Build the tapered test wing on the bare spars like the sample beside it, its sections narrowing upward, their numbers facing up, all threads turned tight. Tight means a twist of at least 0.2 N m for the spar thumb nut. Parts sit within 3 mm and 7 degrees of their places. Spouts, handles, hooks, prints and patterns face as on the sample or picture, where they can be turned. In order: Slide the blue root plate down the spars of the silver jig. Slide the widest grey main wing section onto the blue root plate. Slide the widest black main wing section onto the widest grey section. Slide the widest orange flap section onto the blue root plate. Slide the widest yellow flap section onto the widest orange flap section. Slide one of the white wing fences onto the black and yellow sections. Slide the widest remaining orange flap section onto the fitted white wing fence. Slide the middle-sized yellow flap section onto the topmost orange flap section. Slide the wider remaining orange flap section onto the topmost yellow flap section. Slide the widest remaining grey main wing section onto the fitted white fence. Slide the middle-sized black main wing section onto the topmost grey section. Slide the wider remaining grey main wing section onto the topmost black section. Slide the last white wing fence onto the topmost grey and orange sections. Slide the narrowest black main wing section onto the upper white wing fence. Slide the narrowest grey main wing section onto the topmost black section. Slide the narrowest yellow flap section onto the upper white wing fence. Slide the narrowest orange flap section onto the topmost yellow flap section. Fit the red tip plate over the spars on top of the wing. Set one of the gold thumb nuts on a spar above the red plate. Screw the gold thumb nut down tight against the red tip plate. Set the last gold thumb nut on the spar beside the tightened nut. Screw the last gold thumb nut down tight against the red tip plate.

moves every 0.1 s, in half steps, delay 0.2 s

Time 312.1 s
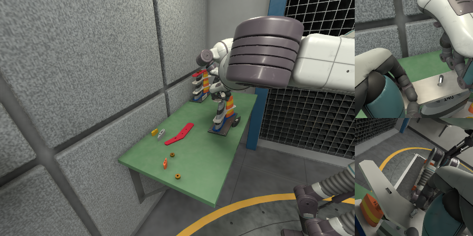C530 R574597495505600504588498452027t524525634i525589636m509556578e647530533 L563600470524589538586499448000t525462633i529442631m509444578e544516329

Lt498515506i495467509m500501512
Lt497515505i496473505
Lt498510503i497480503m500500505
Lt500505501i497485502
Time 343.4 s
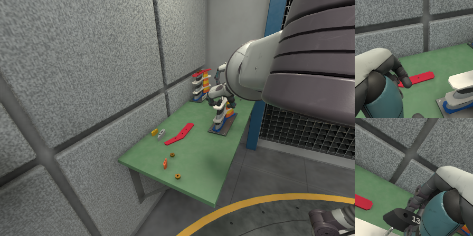C530 R570583490486599509421484559020t521534653i535573656m509575654e708541502 L554590428524590537586498449035t523480639i523404641m509446593e543510284

R500508500
R500512502
R500500500
hold
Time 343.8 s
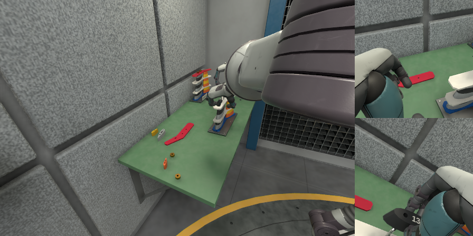C530 R569583490486599509421483560019t521534653i535573656m509575654e708541502 L554590428524590538586498449035t523480639i523404641m509446593e543510284

hold
hold
hold
hold
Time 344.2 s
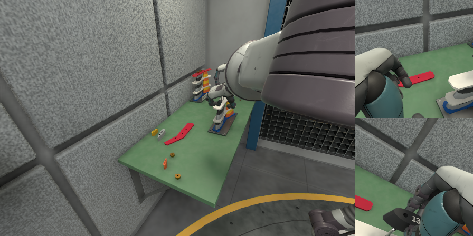C530 R569583490486599509421484560019t521534653i535573656m509575654e708541502 L554591428524590537586498449035t523480639i523404641m509446593e543510284

hold
R504500499
R506500499
R507500496502500500500
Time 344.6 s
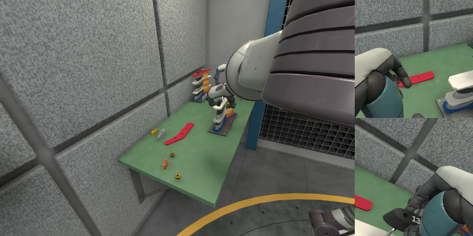C530 R569583490486599509421484560019t521534653i535573656m509575654e708541502 L554590428524590537586498449035t523480639i523404641m509446593e543510284

R505498495
R503500497
R500502500
R500506500
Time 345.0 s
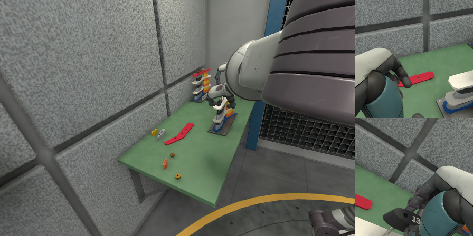C530 R570583490487599510421483559019t521534653i535573656m509575654e709541502 L554590428524590537586498449035t523480639i523404641m509446593e543510284

R500508500
R500510500
R500510500
R500510500
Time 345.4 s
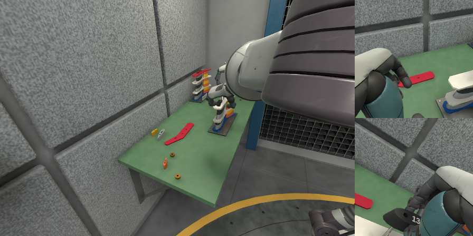C530 R571585490487599510421483559019t521534653i535573656m509575654e709541502 L554590428524590537586498449035t523480639i523404641m509446593e543510284

R500510500
R500510500
R500510500
R500510500
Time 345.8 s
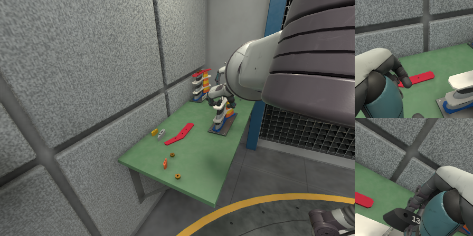C530 R571587490487599510421483560019t521534653i535573656m509575654e709542502 L554590428524590537586498449035t523480639i523404641m509446593e543510284

R500500500
hold
hold
hold
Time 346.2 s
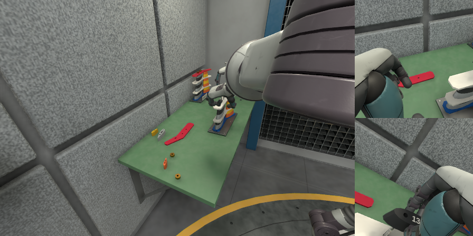C530 R571587490487599510421483560019t521534653i535573656m509575654e709542502 L554590428524590538586498449035t523480639i523404641m509446593e543510284

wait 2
R500500500
R502500500
R502500500500502500500
hold
R498500500
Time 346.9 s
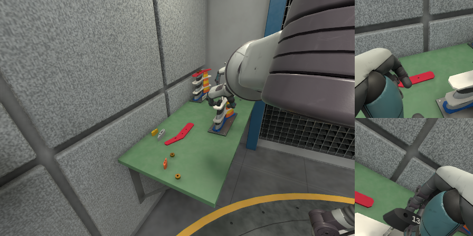C530 R571587490487599510421483559019t521534653i535573656m509575654e709542502 L554590428524590537586498449035t523480639i523404641m509446593e543510284

hold
R498500500
R498500499
hold
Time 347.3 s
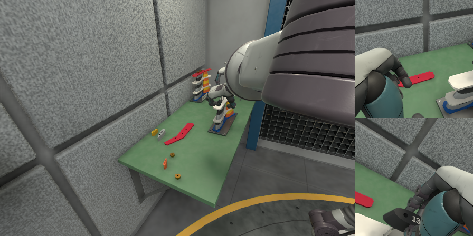C530 R570587490487599510422483560019t521534653i535573656m509575654e709542502 L554590428524590537586498449035t523480639i523404641m509446593e543510284

R500500498
R501500498
R503500497
R504500499
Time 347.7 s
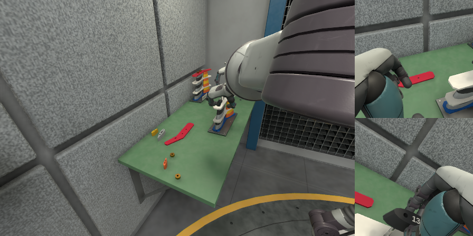C530 R570587489487599510422483560019t521534653i535573656m509575654e708542502 L554590428524590537586498449035t523480639i523404641m509446593e543510284

R502500501
R502502501
R500504502
R500506500
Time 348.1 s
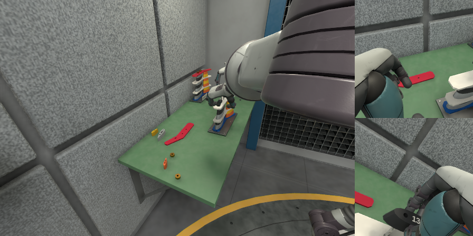C530 R571587489487599510422483560019t520534653i535573656m509576654e709542502 L554590428524590537586498449035t523480639i523404641m509446593e543510284

R500506500
R498504499
hold
R500500500
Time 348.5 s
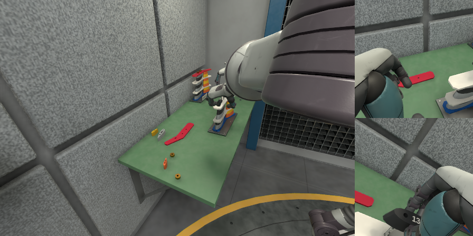C530 R571589489487599510422483560019t520534653i535573656m509576654e709542502 L554590428524590537586498449035t523480639i523404641m509446593e543510284

hold
hold
R500508500
R500518500
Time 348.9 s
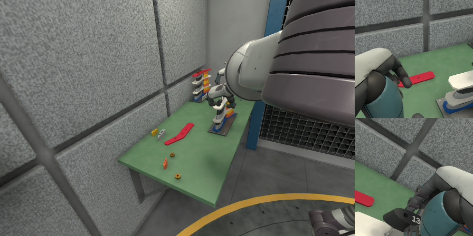C530 R570589489487599510422483560019t521534653i535573656m509575654e709542502 L554590428524590537586498449035t523480639i523404641m509446593e543510284

R500536500
R500548500
R500548500
R500540500
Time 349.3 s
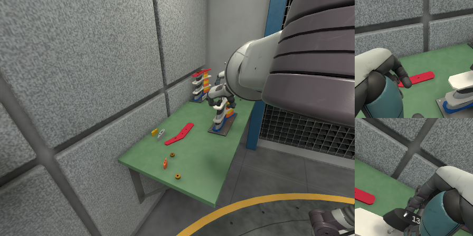C530 R570595489487599510422483560019t521534653i535573656m509575654e709542502 L554590428524590537586498449035t523480639i523404641m509446593e543510284

R500530500
R500518500
R500510500
R500506500t506530490i496483494m500491496
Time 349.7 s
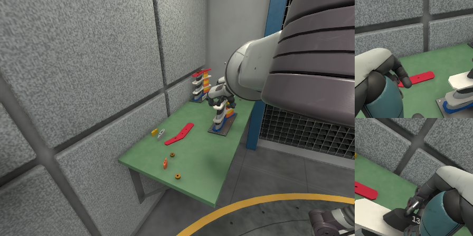C530 R570602489487599510422483560019t521534653i535573656m509575654e708544502 L554590428524590537586498449035t523480639i523404641m509446593e543510284

Rt502511498i499494499m500497499
Rt500499500i500501500m500501500
hold
Rm500501500
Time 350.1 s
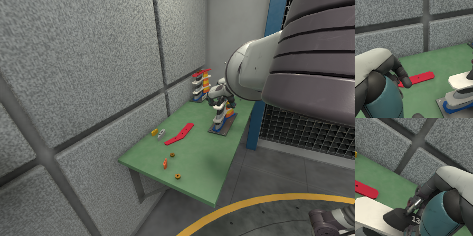C530 R570603489487599510422483560021t521533653i535574656m509576654e708544502 L554590428524590537586498449035t523480639i523404641m509446593e543510284

Rt500500499i500501500
Rt500498500i500503500m500503500
Rt500496500i499507499m500507500
Rt501497500i499508498
Rt501500500i499506499m500503500
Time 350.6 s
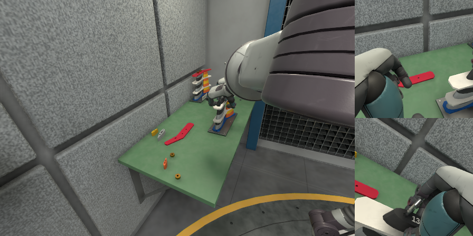C530 R570603489487599510422483560025t521531653i535576656m509578654e708544502 L554590428524590537586498449035t523480639i523404641m509446593e543510284

Rt501503500
Rt500504500i499500500
Rt500504500
hold
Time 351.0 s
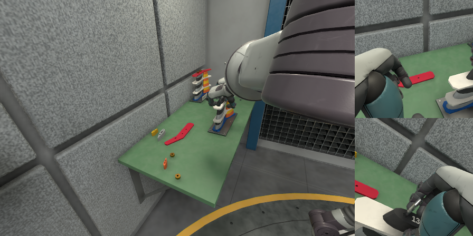C530 R570603489487599510422483560033t521530653i534583655m509583654e708544502 L554590428524590537586498449035t523480639i523404641m509446593e543510284

hold
hold
R500486500t500502500 L500488500
R500464500 L500474500
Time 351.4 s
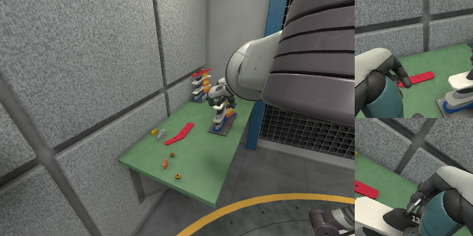C530 R570603489487599510422483560030t521532653i533583655m509583654e708544502 L554590428524590537586498449035t523480639i523404641m509446593e543510284

R500432500 L500460500
R500406498500498500500 L502456500e510470498
R497388495499488496500 L502464500e510470498
R490386486496476493500t500499500 L500480500
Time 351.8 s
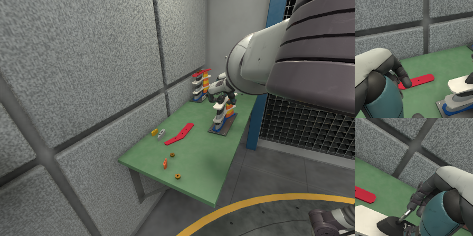C530 R570593490487599510422483560029t521534653i533583655m509583654e709543502 L554584428524590538586498449035t523480639i523404641m509446593e543507283

R466420457494470491500
R440458427494468491500e424486511 L498498500
R423490408496466491500e403486508
R419504403498466490500e396486504
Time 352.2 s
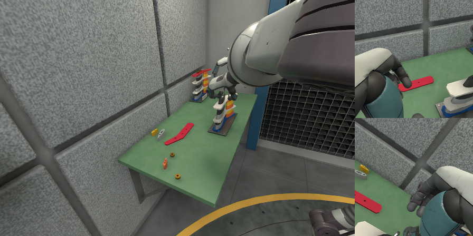C530 R566573483490599505412489546030t521533653i533583655m509583654e705540503 L555580428524590537586499449035t523480639i523404641m509446593e545503283

R423512400498466490500
R428510403496468491500
R443510422496476493500
R457506445499484496500
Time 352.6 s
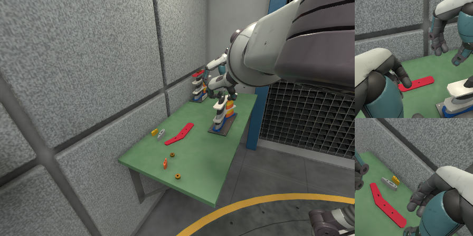C530 R549574462497600501402497522030t521533653i533583655m509583654e683538504 L554580428524590537586498449035t523480639i523404641m509446593e545503283

R475504467
R487502483498496500500
R497500495
hold
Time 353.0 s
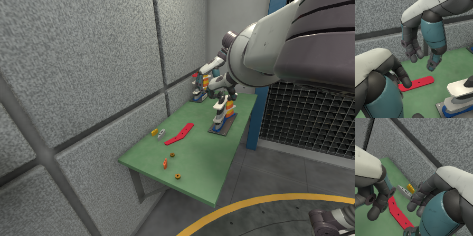C530 R541575451500600501401500512030t521533653i533583655m509583654e667538502 L554580428524590537586498449035t523480639i523404641m509446593e545503283

hold
hold
hold
B500498500
B501494500
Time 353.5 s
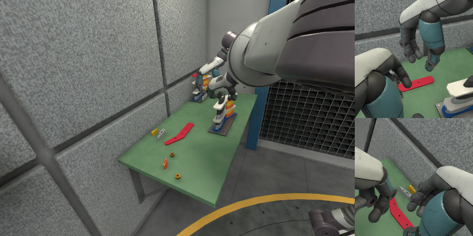C530 R541575451500600500401500511030t521533653i533583655m509583654e667538502 L554580428524590537586498449035t523480639i523404641m509446593e545503283

B501490500
B501485500
B502481500
R501500504500500500500 B503478500
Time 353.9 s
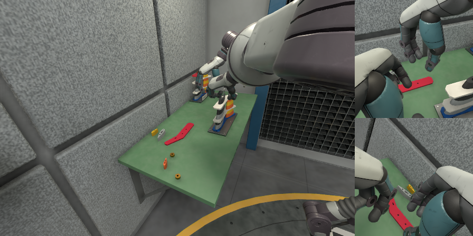C530 R541575453500600500401500511030t521533653i533583655m509583654e667538504 L555580431524589538586498449035t523480639i523404641m509446593e545503285

B503475499
B503472499
B503469500
B503466500
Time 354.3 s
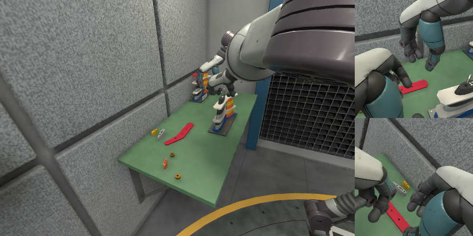C530 R543575464500600500401500511030t521533653i533583655m509583654e669538513 L557580441524589538586498449035t523480639i523404641m509446593e547503294

B503464500
B504463500
R500502500 B504463500
B504462499
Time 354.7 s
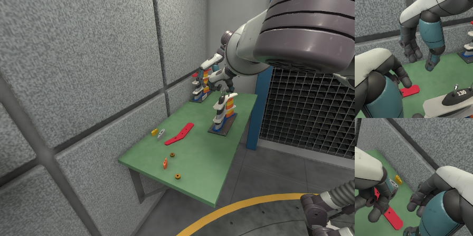C530 R546575478500600500401500511030t521533653i533583655m509583654e672538528 L560580456524590537586498449035t523480639i523404641m509446593e550503309

B504462499
B504462500
B504464500
B504465500
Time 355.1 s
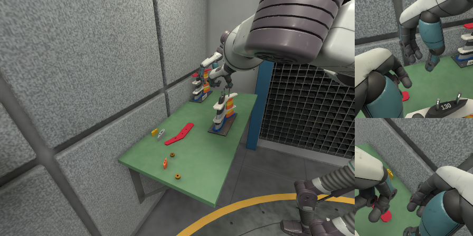C530 R550575495500600500401500511030t521533653i533583655m509583654e675538544 L563580473524590537586498448035t523480639i523404641m509446593e553503325

B503467499
B503469500
B503472500
B503475500
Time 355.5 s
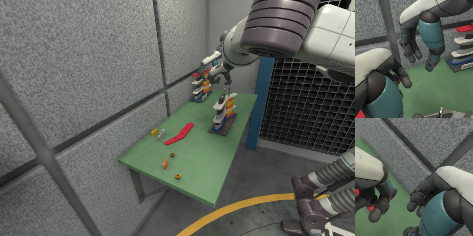C530 R552575510500600500401500511030t521533653i533583655m509583654e678538559 L566580488524590537586498448035t523480639i523404641m509446593e555503340

B502479499
B502482500
B501486500
B501490500
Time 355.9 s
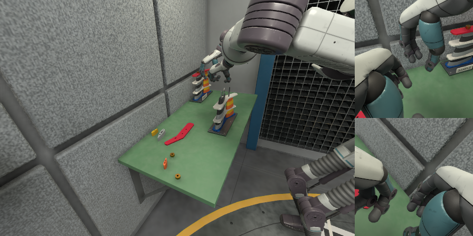C530 R555575521500600500401500512030t521533653i533583655m509583654e680538570 L568580498524590537586498448035t523480639i523404641m509446593e557503352

B501495500
hold
hold
hold
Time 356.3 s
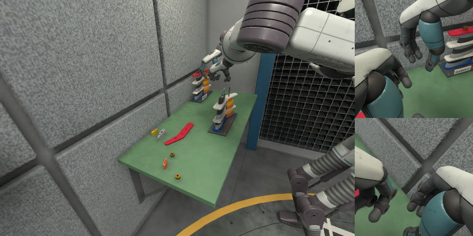C530 R555575524500600500401500511030t521533653i533583655m509583654e681538575 L568580502524590537586498448035t523480639i523404641m509446593e558503356

hold
hold
hold
hold
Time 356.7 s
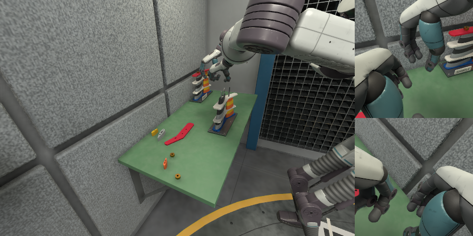C530 R555575523500600500401500511030t521533653i533583655m509583654e681538574 L568580501524590537586498448035t523480639i523404641m509446593e558503356

hold
hold
Lt500502502i500497503m499500502
Lt501510509i502488511m499497521
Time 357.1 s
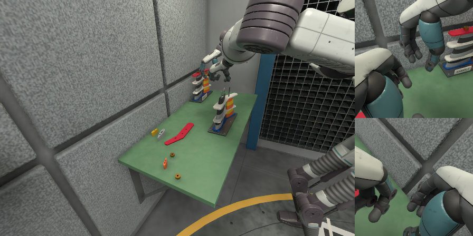C530 R555575524500600500401500511030t521533653i533583655m509583654e681538575 L568580501524590537586498448035t523480639i523404641m509446593e558503356

Lt499521513i505476513m498473548
Lt497528510i508474509m500446554
Lt497523504i507481502m501435540
Lt502513501i506491500m502455517
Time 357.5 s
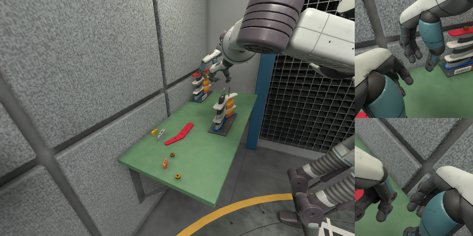C530 R555575524500600500401500511030t521533653i533583655m509583654e681538574 L568580501524590537586498448065t523495651i526385653m507435628e558503356

Lt500505500m501474502
Lt500502500i502499500m501486499
Lm501491499
hold
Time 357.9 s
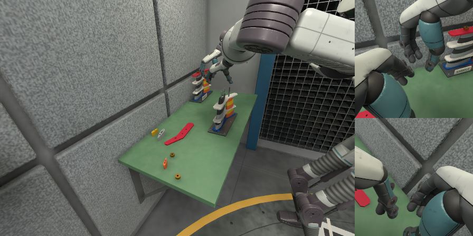C530 R555575524500600500401500511030t521533653i533583655m509583654e681538575 L568580501524590537586498448119t523512652i533371654m508376655e558503356

Lt500499500i500503501m500501500
R501492504 L489504497498500500500t500496501i500507501m500505500
R502480508 L474510494496498501500t500493502i500510501m500509500
R504458517 L445520487492496500500t500491501i500511500m500510500
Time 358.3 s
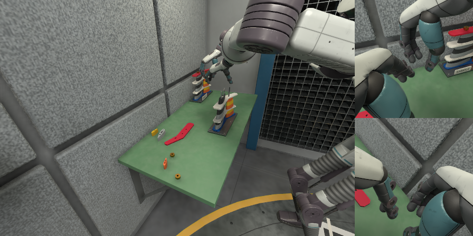C530 R555575524500600500401500511030t521533653i533583655m509583654e681538575 L568580501524590537586498448119t522513652i534372654m509371655e558503356

R507438527 L416530480488496501500t499489501i500510500m500511500e499504494
R508422533 L397536475486494502500t499489500i500510500m500511500e500500500
R508416533 L390538473482494503500t499490500i500510500m500511500
R509414535 L387540471480492501500t500491500i500510500m500511500
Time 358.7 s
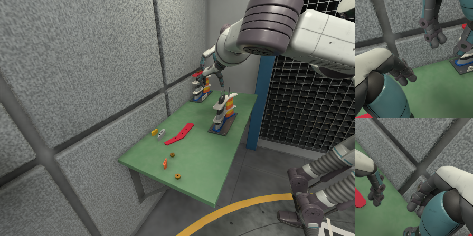C530 R556565528500600500401500512030t521533653i533583655m509583654e682536575 L554586498523592531587495451097t522502654i533386655m509383655e558504355

R511416534 L387544469480492501500t500491500i500510500m500511500e495518520
R508428531e500476498 L388544465480492503500t500491500i500510500m500511500e495516522
R506446523e500478498 L387544463478492504500t500491500i500511500m500511500e495520522
R503466514 L391546462478492504500t500492500i500511500m500512500e493526531
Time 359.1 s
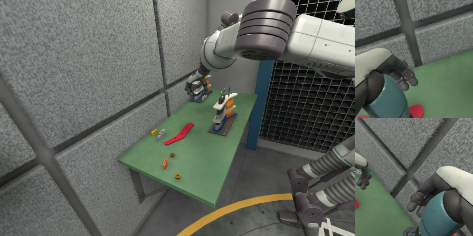C530 R559546536499600500401499512030t521533653i533583655m509583654e684531575 L530595491521596519589489456072t521490654i533399655m509397655e557507357

R501486506 L395554461478492502500t500491500i500511500m500512500e493532531
R501494504 L396558459480492501500t500491500i500506500m500505500e494536533
L398562458482492501500t500490500i500504500m500505500
R500500500 L400564458484494502500t500499499i500503499m500502499
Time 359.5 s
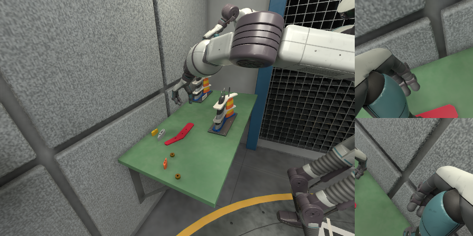C530 R559540538500600500401500511030t521533653i533583655m509583654e684528574 L506606482520598504592482464048t521480654i533412655m509411655e556513363

L404570457486494503500t501489498i500507498m500508498
L406570454492496502500t500498500i501500500m500501500e494558526
L405570452t500496500i500501500m500501500
L412566456i500496501m500497501
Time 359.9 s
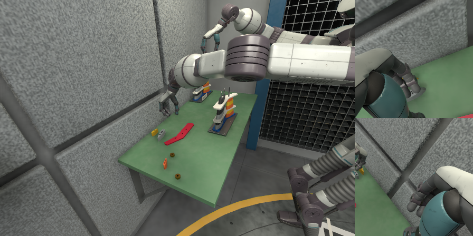C530 R559540538500600500401500512030t521533653i533583655m509583654e684528574 L485620472521598494593478470034t522471653i533418654m509417654e554525370

L422560462i500498500
L439546470499500504500
L455534478
L474520488
